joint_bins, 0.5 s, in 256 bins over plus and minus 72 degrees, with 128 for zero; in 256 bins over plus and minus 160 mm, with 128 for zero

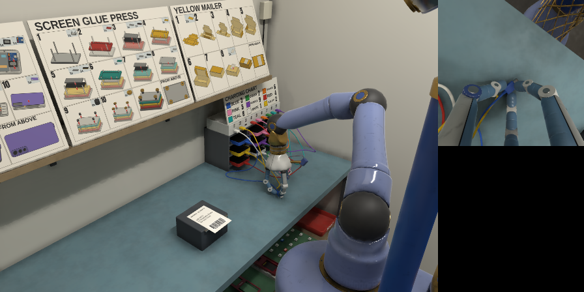R joints 71 57 57 95 -48 70 -87, 433 -256 17, -17 9 -98, 4 100 9, 15, tips 0 -17 146, 12 8 145, -12 9 145. Torso joints 462. Base. Camera -129 725 759, 59 -67 -45, -75 -66 0

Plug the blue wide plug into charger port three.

132 126 129 134 131 126 140 1 128 127 128 129 129 128 128 128 128 127 128 128 128
